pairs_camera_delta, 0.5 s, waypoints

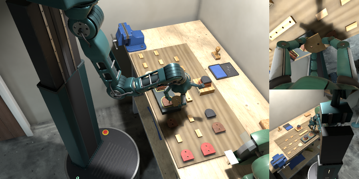R 205 50 1175, 2 66 75, -70 54 -46, 52, tips 0 -35 152, 29 17 151, -30 17 152. Base. Camera 1870, -1 -66 -75

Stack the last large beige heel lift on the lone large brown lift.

position x=-34 y=-24 z=+43 rotation rx=+0.1 ry=+0.1 rz=+0.6 grip=-15 thumb thumb_x=+0 thumb_y=+26 thumb_z=-11 index index_x=-31 index_y=-18 index_z=-16 middle middle_x=+33 middle_y=-19 middle_z=-17 | base forward=+0 left=+0 turn_left=+0.0
